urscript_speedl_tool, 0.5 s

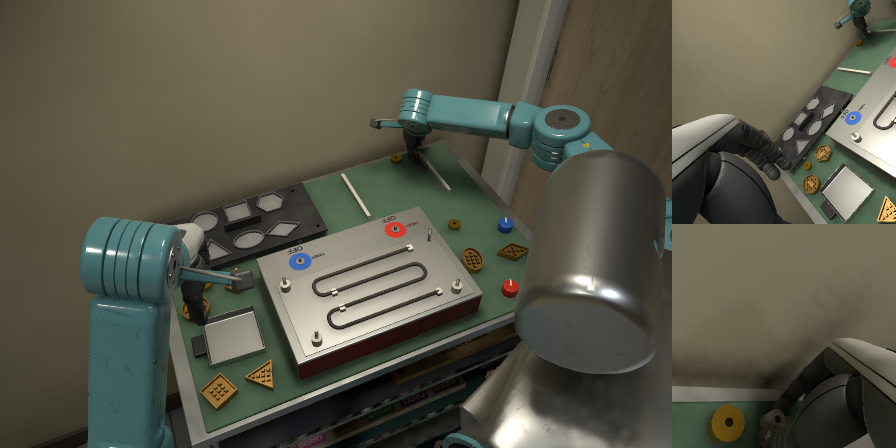R 159 838 1013, 0 100 0, 31 0 95, 6, tips 15 32 125, 15 62 126, 6 44 74. L -187 542 395, 0 100 1, 18 1 -98, 59, tips 15 -10 124, 21 -84 126, 4 -84 125. Base. Camera 1683, -2 73 68, 100 3 0

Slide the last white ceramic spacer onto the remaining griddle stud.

speedl(in_tool([-0.002, -0.010, -0.055, -0.02, 0.00, -0.06]), a=5) # right
rq_move(255) # right
set_thumb([0.000, 0.010, -0.003]) # right
set_index([0.001, -0.008, -0.003]) # right
set_middle([0.000, 0.000, -0.008]) # right
speedl(in_tool([0.000, 0.000, 0.000, 0.00, 0.00, 0.00]), a=5) # left
rq_move(96) # left
set_thumb([0.000, 0.000, 0.000]) # left
set_index([0.000, 0.000, 0.000]) # left
set_middle([0.000, 0.000, 0.000]) # left
set_base([0.000, 0.000, 0.000])
